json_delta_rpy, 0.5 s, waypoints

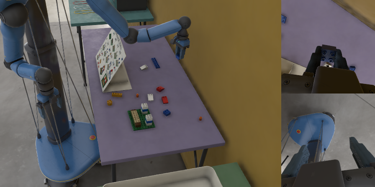R 232 -233 928, 0 0 -100, 0 -100 0, 94. L 495 561 988, 0 1 -100, 95 -32 0, 31. Base. Camera 1216 -820 1969, -45 62 -65, 79 62 4

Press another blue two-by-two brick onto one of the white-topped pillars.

{"right": {"position": {"x": -2.1, "y": 2.4, "z": 1.2}, "rotation": {"roll": -0.1, "pitch": -0.1, "yaw": 0.0}}, "left": {"position": {"x": -2.3, "y": 2.7, "z": -0.4}, "rotation": {"roll": -0.2, "pitch": -0.1, "yaw": 0.0}, "grip": 0.00}, "base": {"forward": 38.4, "left": -50.2, "turn_left": 0.0}}
